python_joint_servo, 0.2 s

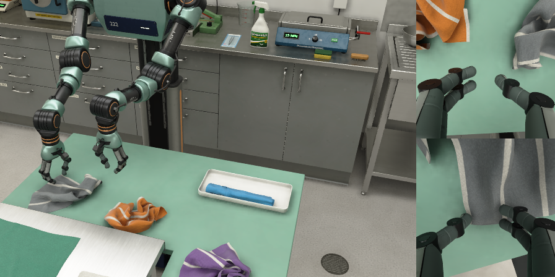R joints 42 -14 37 -12 -78 28, 605 -94 875, 2 -1 -100, 96 -28 2, 39, tips 0 -29 145, 12 27 146, -12 27 147. L joints 35 -12 66 -10 -101 90, 593 138 968, 0 0 -100, -8 -100 0, 26, tips 0 22 145, 12 -21 146, -12 -21 147. Torso joints 860. Base. Camera 1642 838 1884, -79 -27 -55, -33 95 1
right.servo_j([0.727, -0.249, 0.640, -0.203, -1.363, 0.487])
right.gripper.move(0.039)
right.move_thumb(0.000, -0.029, 0.145)
right.move_index(0.012, 0.027, 0.146)
right.move_middle(-0.012, 0.027, 0.147)
left.servo_j([0.617, -0.208, 1.144, -0.170, -1.765, 1.576])
left.gripper.move(0.026)
left.move_thumb(0.000, 0.022, 0.145)
left.move_index(0.012, -0.021, 0.146)
left.move_middle(-0.012, -0.021, 0.147)
torso.move(0.860)
base.move(0.000, 0.000, 0.000)

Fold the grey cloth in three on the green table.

right.servo_j([0.732, -0.246, 0.617, -0.201, -1.344, 0.490])
right.gripper.move(0.038)
right.move_index(0.012, 0.028, 0.146)
left.servo_j([0.616, -0.208, 1.145, -0.170, -1.766, 1.576])
left.move_middle(-0.012, -0.021, 0.146)
